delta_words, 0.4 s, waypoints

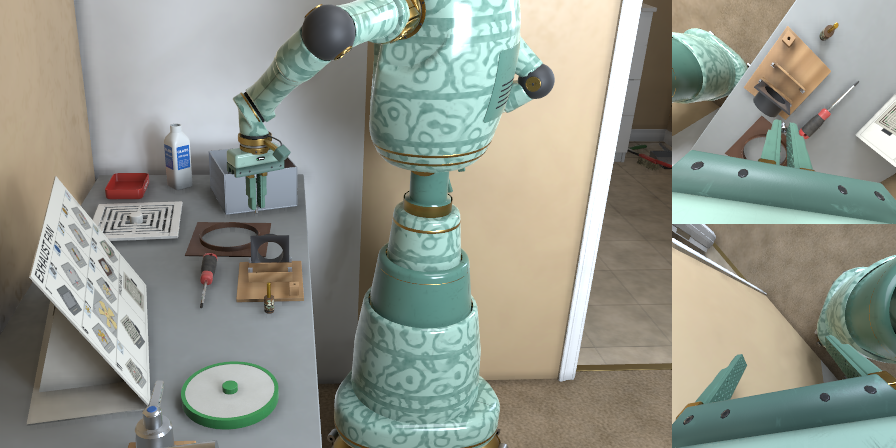R 360 780 2065, 35 94 6, -42 21 -88, 110. L -157 627 1491, 0 100 1, -85 0 -52, 10. Base. Camera 1579, 1 41 91, 100 -2 0

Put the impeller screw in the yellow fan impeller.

R right 0 L left 83 up 16 away 120 ccw 25 close 3 B500500500
